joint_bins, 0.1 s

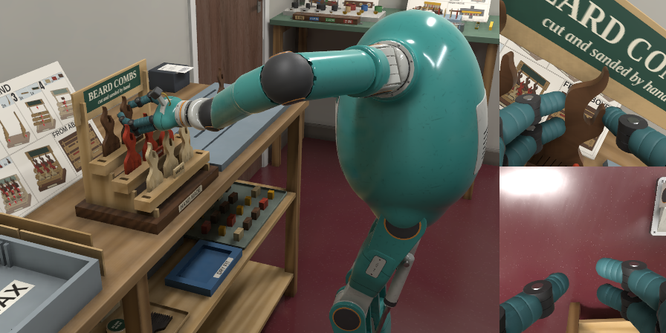R joints -3 59 -74 90 7 -31 -15, 19 -390 492, 2 -2 -100, 0 100 -2, 21, tips 0 -20 146, 12 18 146, -12 18 146. L joints 75 97 -93 121 -27 -41 -113, 558 389 1077, 99 -5 -13, 2 -87 49, 27, tips 0 24 145, 12 -20 146, -12 -21 147. Torso joints 489. Base. Camera -241 1543 1586, 35 -83 -43, -92 -39 -1

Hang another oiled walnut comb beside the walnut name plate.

128 128 128 128 128 128 128 43 128 128 128 128 128 128 128 128 128 128 128 128 128 128 128 128 66 128 129 128 128 127 128 128 126 128 128 128 128 128
